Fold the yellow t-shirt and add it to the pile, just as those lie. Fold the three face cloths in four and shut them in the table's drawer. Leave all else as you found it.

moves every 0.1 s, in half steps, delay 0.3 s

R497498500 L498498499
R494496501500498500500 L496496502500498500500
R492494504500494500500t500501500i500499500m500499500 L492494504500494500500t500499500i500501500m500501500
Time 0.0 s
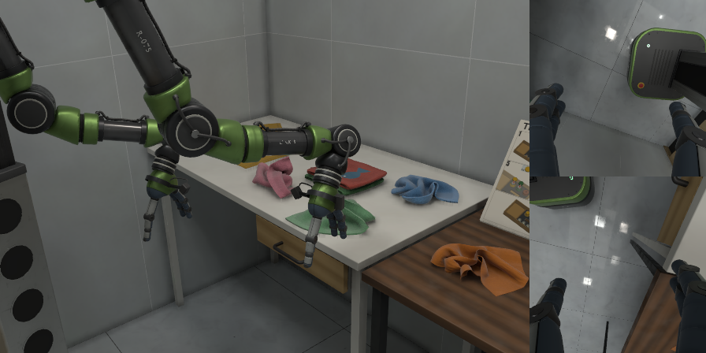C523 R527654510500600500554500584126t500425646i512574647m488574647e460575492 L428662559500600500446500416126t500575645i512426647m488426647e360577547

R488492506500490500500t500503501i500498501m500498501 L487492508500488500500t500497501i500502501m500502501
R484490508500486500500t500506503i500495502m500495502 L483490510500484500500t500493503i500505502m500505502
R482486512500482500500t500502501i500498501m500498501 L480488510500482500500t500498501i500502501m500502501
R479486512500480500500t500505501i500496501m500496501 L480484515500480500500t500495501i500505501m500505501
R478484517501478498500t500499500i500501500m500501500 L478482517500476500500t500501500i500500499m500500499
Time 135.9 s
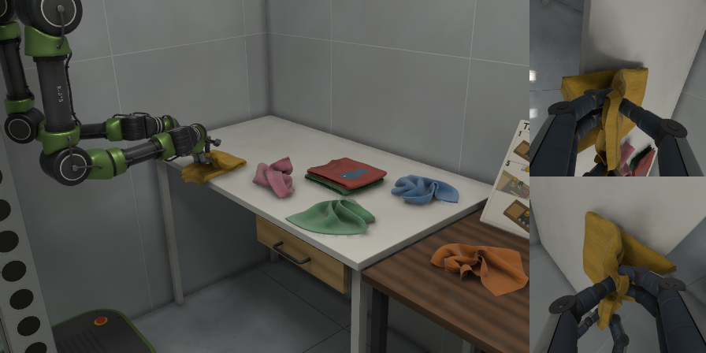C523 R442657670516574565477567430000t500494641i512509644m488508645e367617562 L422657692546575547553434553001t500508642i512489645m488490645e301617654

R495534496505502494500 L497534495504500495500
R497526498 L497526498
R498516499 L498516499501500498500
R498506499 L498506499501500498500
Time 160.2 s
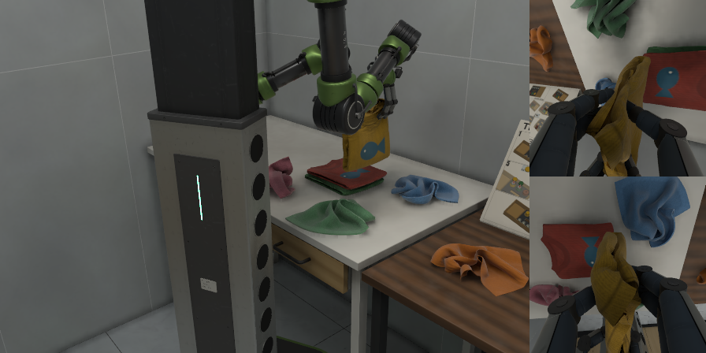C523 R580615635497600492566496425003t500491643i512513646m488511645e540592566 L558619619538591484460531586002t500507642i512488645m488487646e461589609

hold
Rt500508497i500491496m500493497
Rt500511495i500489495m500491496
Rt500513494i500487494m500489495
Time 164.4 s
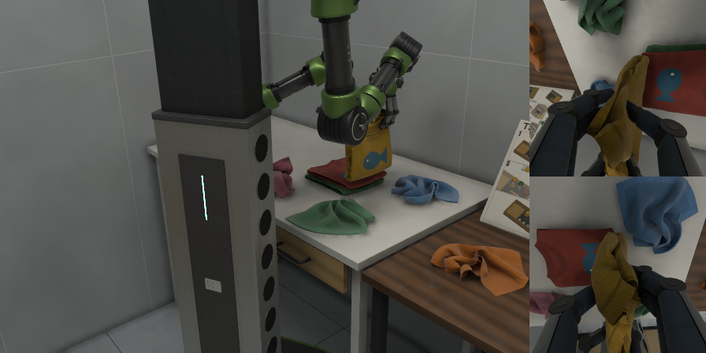C523 R582623637497600492566496425004t500490644i512513647m488511646e544600567 L560627621538591485460531586002t500507642i512488645m488488646e464597609

R484514518493498495500 L486516514497498497500
R481516521491496495500 L481518518496498495500
R478516524488496495500m500492497 L478516521496500495500
R476514528486496496500i500490496 L478512524495500497500
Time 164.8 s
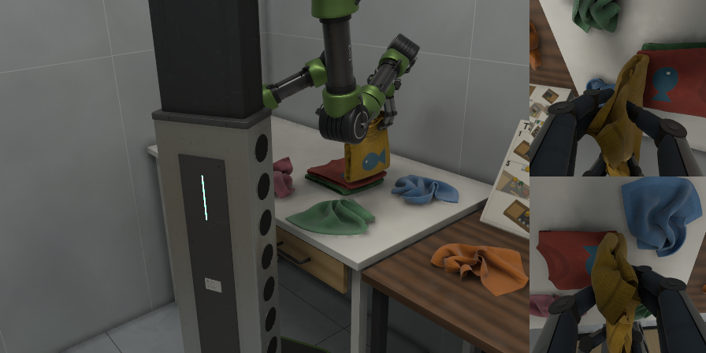C523 R581626641498599490567494426004t500490644i512513647m488511646e545600569 L559629624539591485459532585002t500507642i512488645m488488646e463598610

R476512531486496496500 L477510525495500497500
R475510532486496496500 L473508528493498498500
R473508530486496496500 L473508528492498496500
R473510530485496494500t500509496 L473510528492498496500
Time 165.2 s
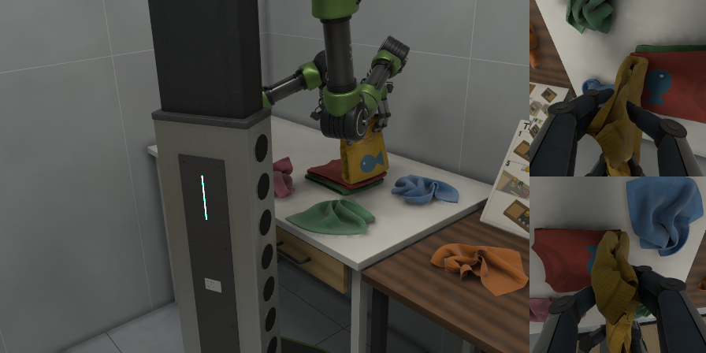C523 R577629645501598482569486429004t500490644i512513647m488511646e546600572 L556632628541589482460536584002t500507642i512488645m488488646e459599610

R475512529485496494500t500512495i500488495m500490496 L475512526493500495500
R476516528485496494500t500508497i500490496m500492497 L477514525493500495500
R478516526486498493500 L478516524491500495500i500515493
R477518525486498493500 L478520524491498495500
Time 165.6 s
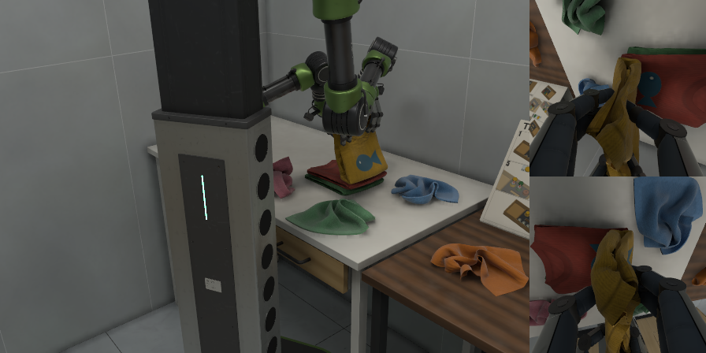C523 R573631651504596472570477432004t500491644i512513647m488511646e547598579 L552634633543588478460540582002t500507642i512488645m488487646e454599611

R478520526486498493500 L478522524491498495500
R479524525486498493500 L478524524491498495500
R481524524486500493500 L480524522491500495500
R480526522486500493500 L481524521491500495500
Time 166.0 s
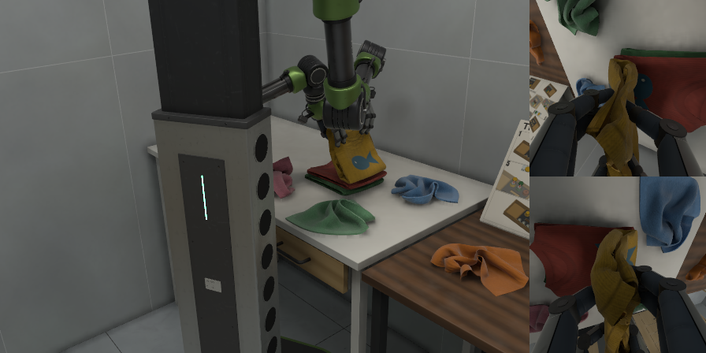C523 R569634656509593463570468436004t500491644i512513647m488511646e547597585 L548637637545585473461546579002t500507642i512488645m488487646e450600612

R480526522488498492500 L480524520491500495500
R480526522488498492500 L481526518492500496500
R481526521486498493500 L481526518492498496500
R483528520486500493500 L484528518492498496500
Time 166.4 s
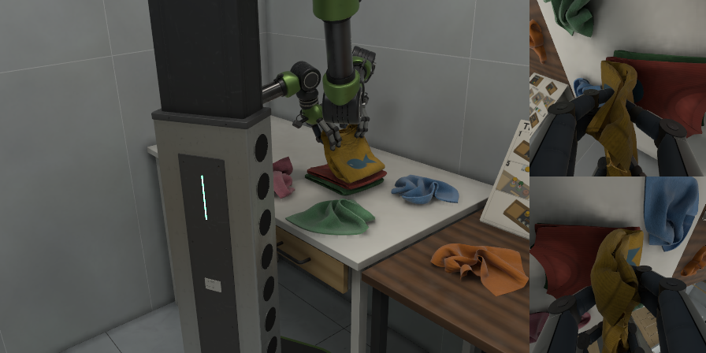C523 R566639660513588455569460439004t500491644i512513647m488511646e547595591 L545642642548582468462552576002t500507642i512488645m488487646e447600611

R483532520486500493500t500509496m500491496 L484528518492500496500
R483534520488500492500t500508497m500492497 L484528518492500496500
R483534520488498492500 L484530516492500496500
R483534520488498492500t500509496m500491496 L486530514492498496500
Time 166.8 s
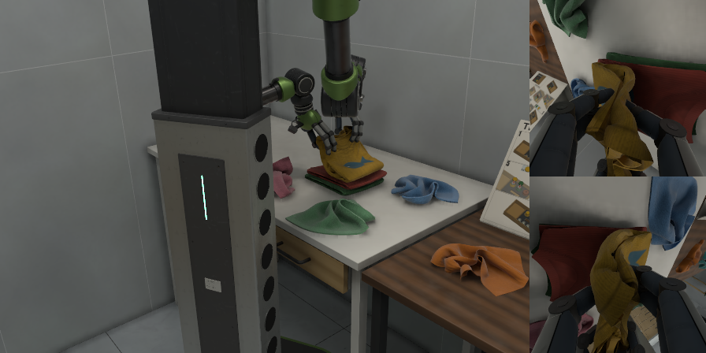C523 R562644664517583448567451444004t500491644i512513647m488511646e546592598 L542647645550578463463558573002t500507642i512488645m488487646e445601611

R486534517489498493500t500508497m500492497 L486530512492500496500
R486532514491500495500 L488526510493500498500
R489530512492500496500t500509496m500491496 L489524509496500498500
R491526511495500497500 L492522506496500498500
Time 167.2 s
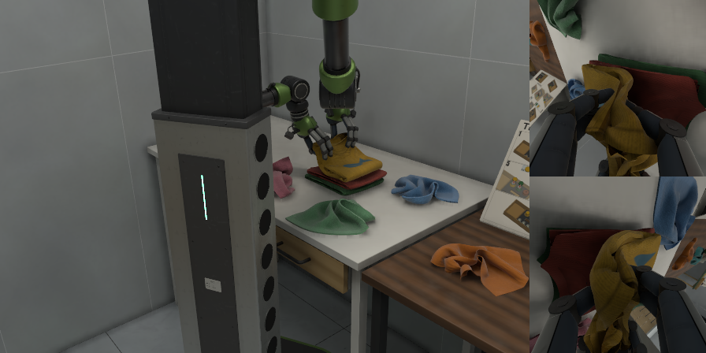C523 R559651668521578441565443449004t500491644i512513647m488511646e545588606 L540652648552575459464562570002t500507642i512488645m488487646e445601612

R494524508495500497500t500508497m500492497 L494522505496500498500
R494520505 L494518505
R495518504499500498500 L495516504
R496516501499500498500 L496512501499500498500
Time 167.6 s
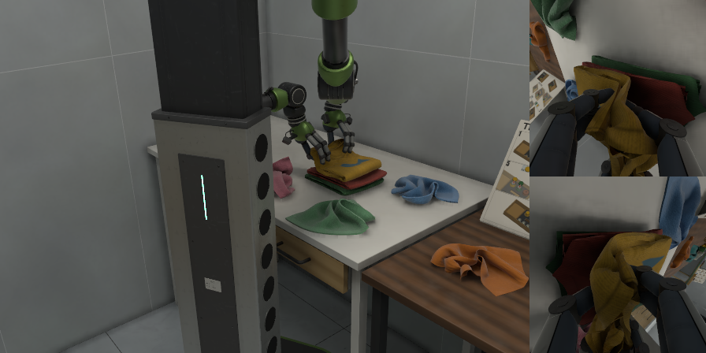C523 R558656670523574437563439452004t500491644i512513647m488511646e545584613 L538657650553573456465565567002t500507642i512488645m488487646e444601612

R498512501 L496510501
L497506500
Rt500509496m500491496
Rt500512495i500487495m500489496
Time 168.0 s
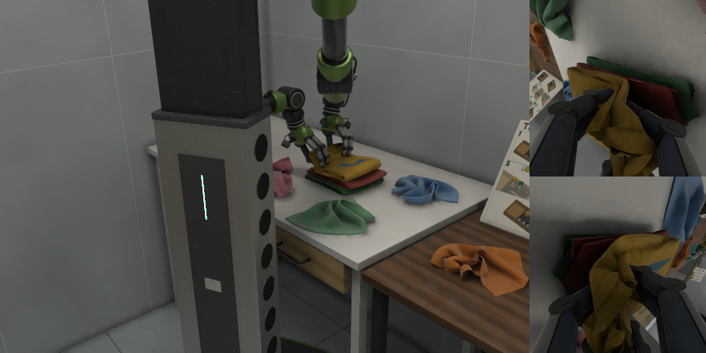C523 R557660671524572435562437453004t500491644i512513647m488511646e545581617 L537660651553572455466567566002t500507642i512488645m488487646e445600613

R499500498t500514494i500485494m500487495
Rt500516492i500484493m500486494
Rt500518491i500482492m500484493
Rt500519489i500480490m500482491
Rt500520489
Ri500480491
Rt500519490
hold
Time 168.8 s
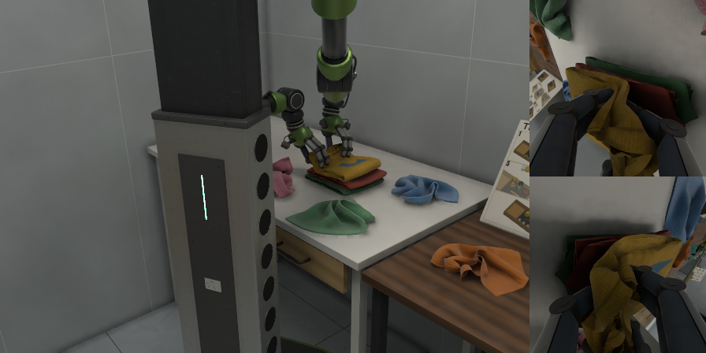C523 R557660671524572435562437453003t500492643i512513647m488511646e544580618 L537660651553572455466567566002t500507642i512488645m488487646e445600613

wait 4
R502498499 L499498498t500484492
Rt500515492i500483492m500485493 Lt500488494i500512495m500513495
R502496499t500503498i500494497m500495498 L499496498t500499499i500504498m500505498
R502496499t500494501i500501499m500503500 L497496497t500509503i500496501m500497501
R502496499t500487502i500508500m500510500 L497496497t500515503i500491501m500492501
R502494499t500491502i500505500m500507500 L499496496t500512503i500493501m500493501
R502494499t500485502i500511500m500511501 L500494497t500516502i500490501m500490501
R502496499t500489501i500504500m500504500 L499496498i500496500m500496500
R500496500t500485500i500507500m500507500 L499496498t500516501i500494500m500494500
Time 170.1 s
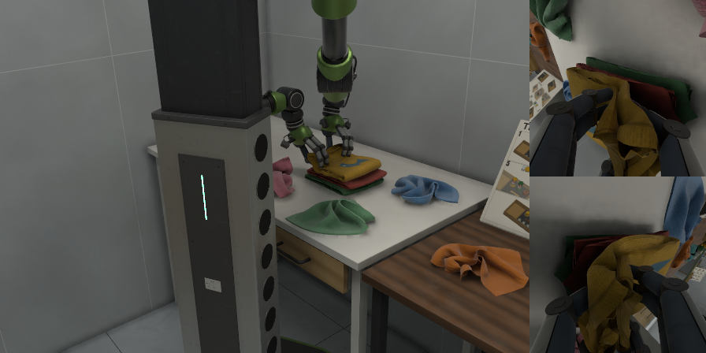C523 R557660671524572435562437453012t500486644i512515647m488514646e545580618 L537660651553572455466567566012t500514644i512485646m488485646e444601612

R500496500i500503500m500503500 L499498498t500513501i500497500
Rt500485500i500506500m500506500 L499498498t500515501i500494500m500494500
R500496500 L497498500t500514501
R497498503t500489501 L494500502
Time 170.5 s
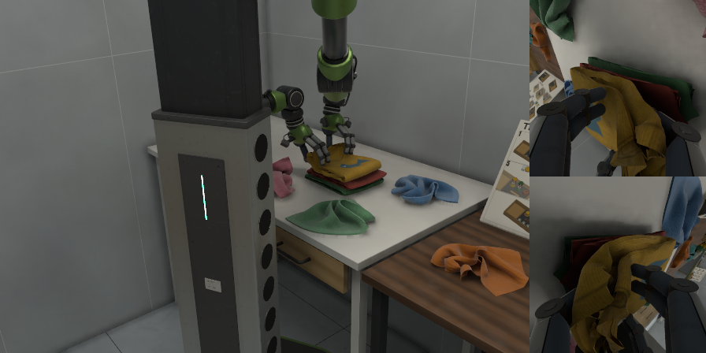C523 R557659671524572435562437453030t500475645i512523647m488523647e545580618 L537659651553572455466567566031t500525645i512477647m488477647e444601612

R492500506m500502500 L491502508
R486500512t500493501 L488504513
R483500517t500494502 L484506519t500508501
R478502521t500495502 L480506522
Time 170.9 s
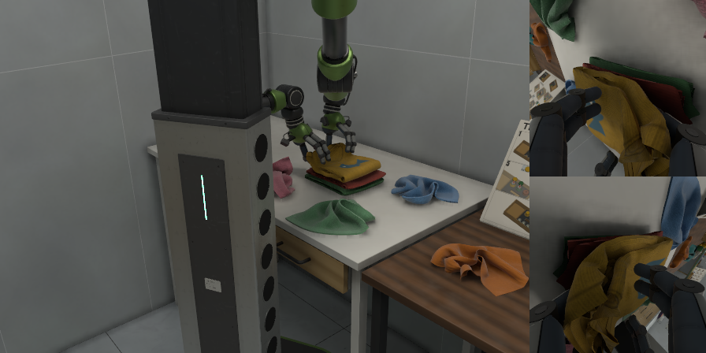C523 R558658672524572435562437453044t500467644i512529647m488528647e545580618 L537658651553572455466567566044t500532645i512471647m488472647e444601612

R475502523t500496502 L478506526t500507501
R474502525 L476504528
R474502522t500495501 L476504528
R475500521t500495501 L477504525
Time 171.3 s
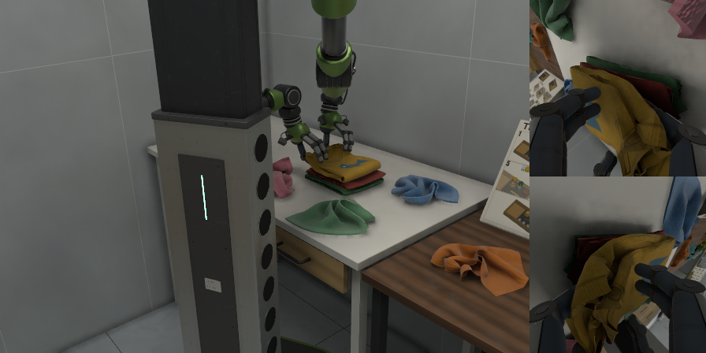C523 R556658674524572435562437453045t500467645i512529647m488529647e544577622 L535658653554572455466567566044t500532645i512471647m488471647e444601612

R474498519t500495501 L478502524t500507502
R473494515 L477498522
R473488512t500502499 L477492522
R472482510500500500500t500506498i500497499m500498499 L477488522t500507501
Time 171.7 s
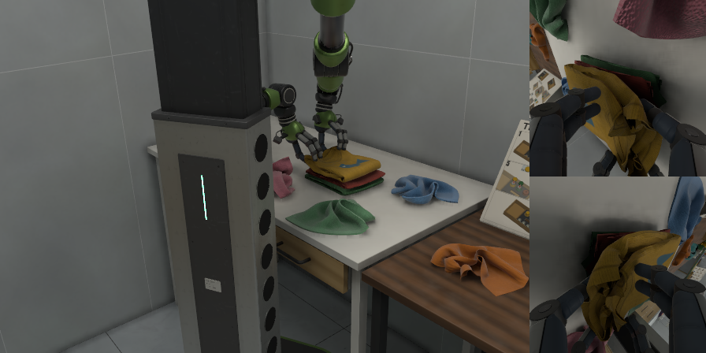C523 R551658678524572435562437453043t500469646i512529647m488529647e543570629 L531658658554572455466567566043t500531645i512471647m488471647e444601613

R472478508t500510497i500494499m500494499 L480480520t500499500
R475476505t500513497i500491498m500491498 L480478517t500494499
R478478502t500500501i500502501m500502501 L483480514t500493499
R482480500i500505501m500505501 L486484509
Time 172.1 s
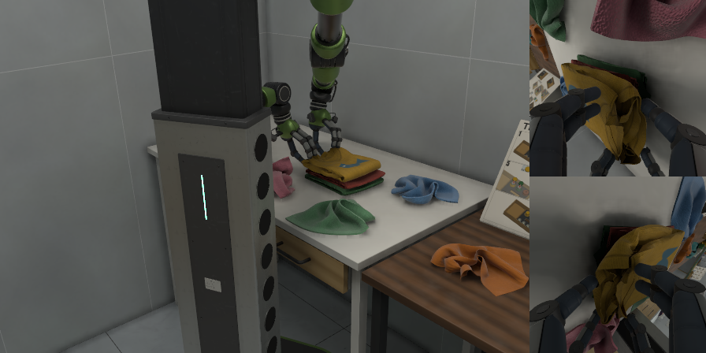C523 R546657682524572435562437453045t500467646i512529647m488529646e540565634 L526657663553572455466567566049t500537647i512471647m488471647e444601613

R486484499 L491486508
hold
Rt500499500
L500498497
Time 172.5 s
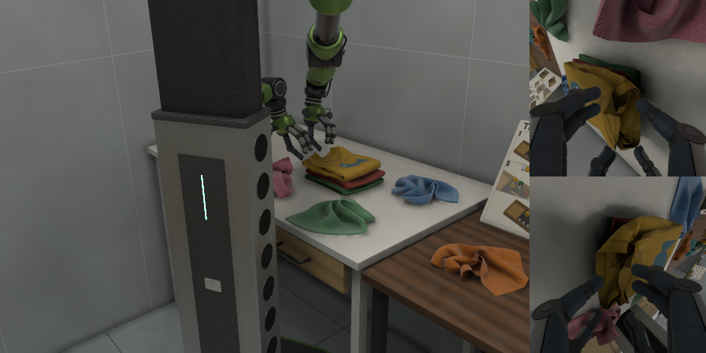C523 R542653684524572435562437453037t500472645i512526646m488526646e538566633 L523654666553572455466567566043t500531646i512471647m488471647e443601614

hold
hold
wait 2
R500496494
R502496493
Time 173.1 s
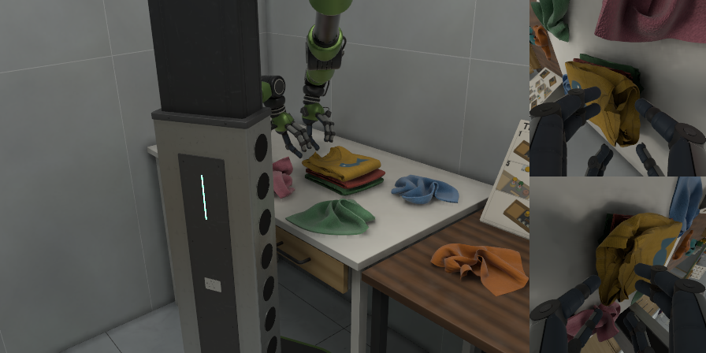C523 R541653684524572435562437454042t500470646i512529647m488529647e538567632 L523653667553572455466567566042t500530646i512471647m488471647e443601614

hold
hold
hold
L500500497
hold
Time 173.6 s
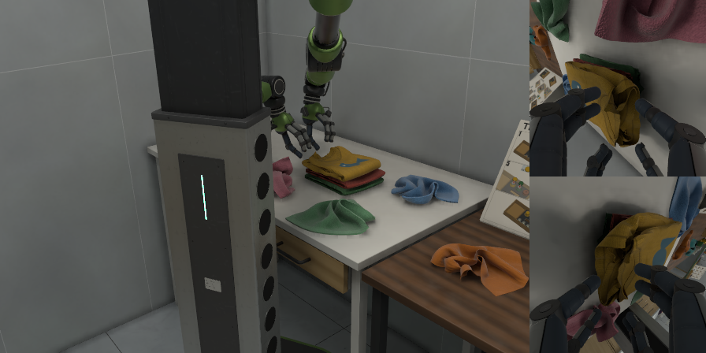C523 R541652683524572435562437453042t500470646i512529647m488529647e538568631 L523653667553572455466567566042t500530646i512471647m488471647e443601614

R502494499501500502500 L500496497501500502500
R502488499507500505500 L500488497505500503500
R503480497512500508500i500501500m500501500 L502480496511500507500i500499500m500499500
R505474493518500509500 L502472493516500510500
R510468494523500512500t500499500 L504468489522500513500t500501500m500498500
R514464491527502517500i500501500m500501500 L505466488527500517500m500499500
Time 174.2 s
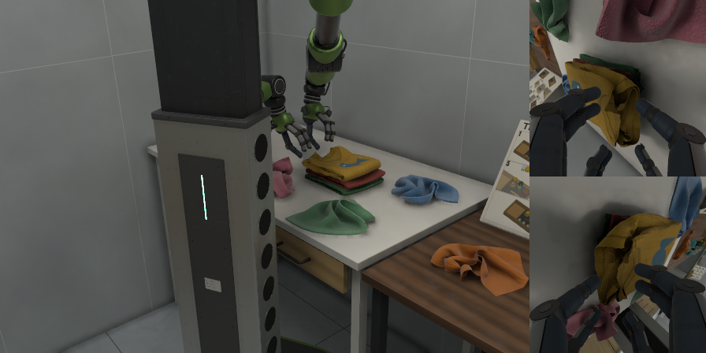C523 R541652684524572435563438453042t500470646i512529647m488529647e538569630 L523653667553572456466566567042t500530646i512471647m488471647e443601613

R519468489530502520500t500498500i500502500m500502500 L508470485531500518500t500502500i500499500m500498500
R522474489532502520500 L513476484535502520500m500499500
R530484486535502520500t500498500i500502500m500502500 L516486479534502521500i500498500m500498500
R536492480537504519500 L522494474533502524500
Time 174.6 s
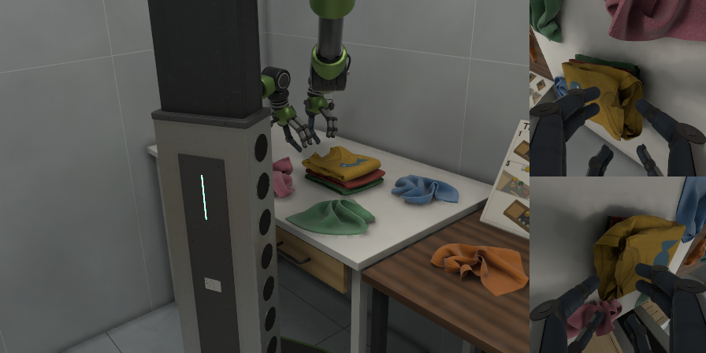C523 R543647683517583447567450445043t500469646i512530647m488530647e540581618 L523647666547581466461554575044t500531646i512470647m488470647e442601612

R542500472538506518500t500498500i500502500 L527500467533500524500t500501500i500498500
R545506470538506518500i500501500m500501500 L532504463533500524500
R541510474536506514500i500501500m500501500 L527508464531500524500t500502500m500499500
R529514481527506511500 L521512472525500521500i500499500
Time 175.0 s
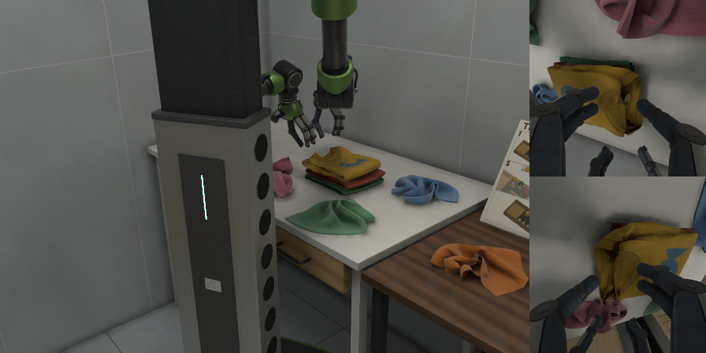C523 R547644682505594466571472435047t500467646i512531647m488531646e544590604 L525645663535592484456531584047t500532646i512469647m488468647e442601610

R515522487519504507500m500501500 L513520484517500514500
R506534492 L505532493
R502546496 L500544497
R500550500 L497548497
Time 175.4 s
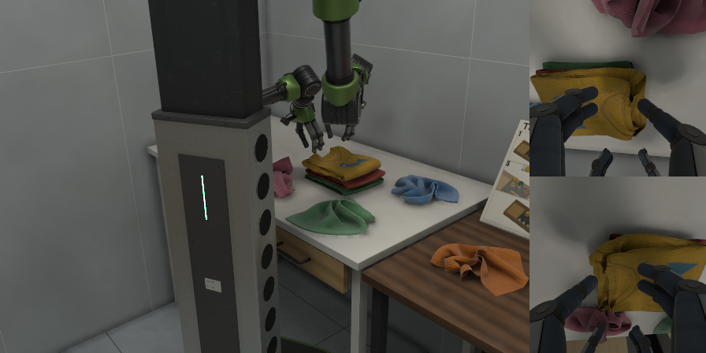C523 R555645678495599487570494429049t500466646i512532647m488532646e546596589 L530646657520598503453507588049t500534646i512468647m488468647e447600611

R500548500 L497548497
R499544498 L497544497
R499538498 L499538498
R499532498 L499532498
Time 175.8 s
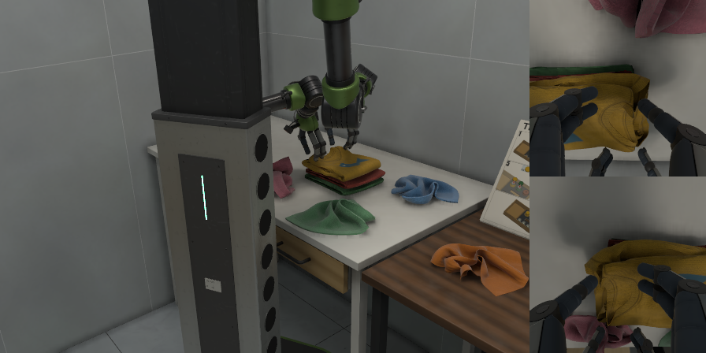C523 R556653677493599491570499428049t500466646i512532647m488533646e546597586 L531653657517598506452503588050t500534646i512467647m488467647e448600611

R499526498 L499526498
R497524497 L499522498
R499526498i500500501 L497524500501500502500
Lm500498501
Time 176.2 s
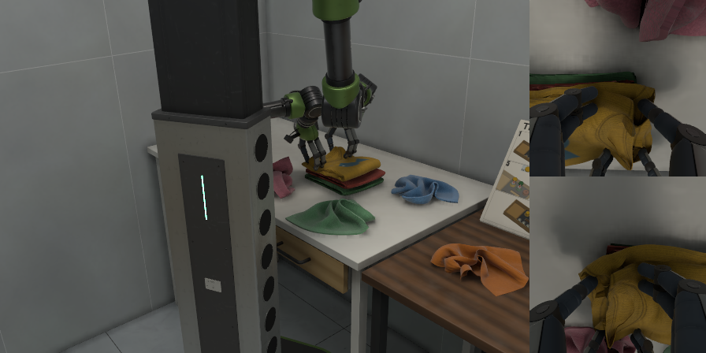C523 R556660677493599491570498428049t500466646i512533646m488533646e546596587 L531660657517598506453503588050t500534646i512467647m488468647e448600611

R500524497 Lt500498500i500498501
Ri500500503 Lm500497501
Rm500502502 Lt500497499i500497502
Lt500496499i500495503m500495502
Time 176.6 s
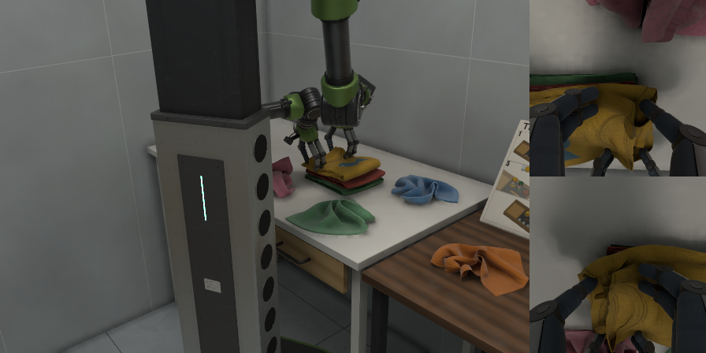C523 R556661677495599491569497428050t500466646i512533645m488533646e546596588 L531661656519598507452503588051t500536646i512468645m488469646e448600611

Ri500504504m500505503 Li500493503m500493502
Ri500507504m500507503 Lt500497500i500490504m500490503
Ri500510505m500509503 L503520495i500486504m500487504
Ri500512505m500511503 Lt500498500i500485504m500486504
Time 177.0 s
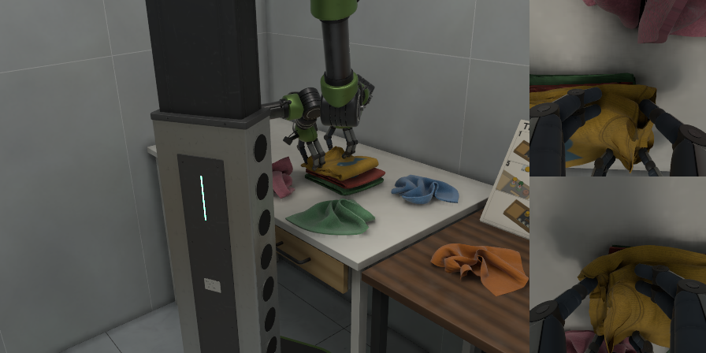C523 R555661678495599491569497428045t500466646i512528645m488528645e546596588 L531661657519598507452503588045t500535645i512473644m488473645e448600611

Ri500515504m500512502 Li500483504m500484504
Ri500516504m500513502 Lt500501500i500484504m500485503
Ri500517504m500513502 Li500484504m500484503
Ri500517504m500513502 Lt500502500i500485503
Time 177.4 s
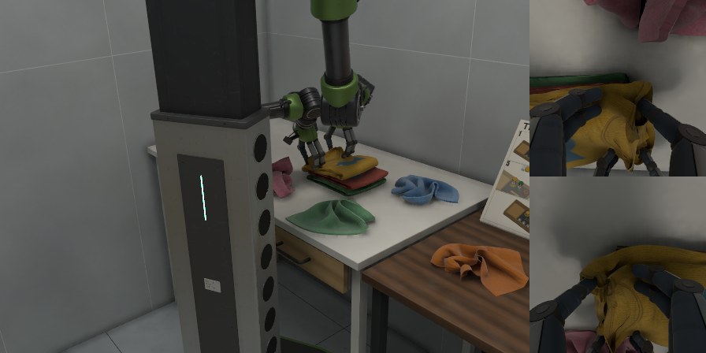C523 R555660678495600492569497428043t500466646i512525645m488527646e546596588 L531661657519598506452504588043t500533645i512473645m488473645e448600611

Ri500517503m500512501 Lm500487502
Ri500517503m500511501 Li500488502
Ri500517503
Ri500515502 Li500493501
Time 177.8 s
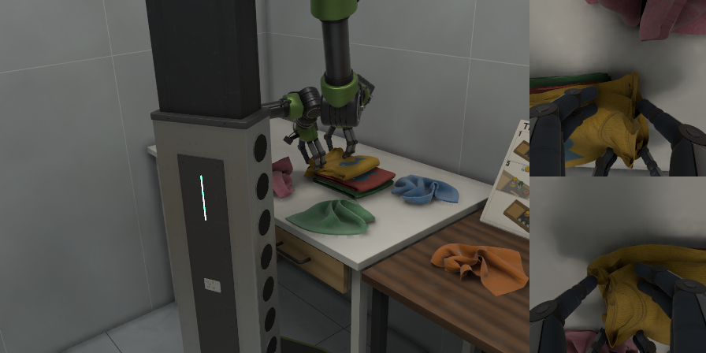C523 R555660678495600492569497428048t500466646i512529646m488532647e546596588 L531661657520598506453504588050t500533645i512466647m488467647e448600611

Ri500507500 Lt500497500i500500499m500500501
Ri500499499m500503500 Lt500488498i500514497m500512498
Ri500491498m500499500 Lt500501500i500498498m500504499
Ri500489498m500497500 Li500503499m500504500
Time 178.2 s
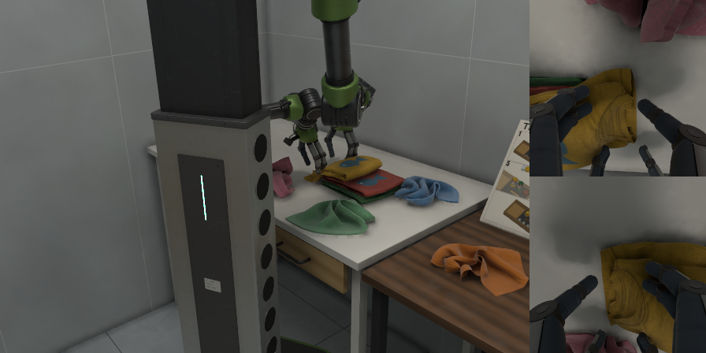C523 R556663677494599491570497428059t500466646i512544649m488539647e546596588 L531662657519598505453505588059t500534645i512456649m488460647e447601611

Ri500491499m500496500 Lt500506501i500504500
Ri500494499m500495500 Lt500503501m500501500
Rm500495499
Rm500495499
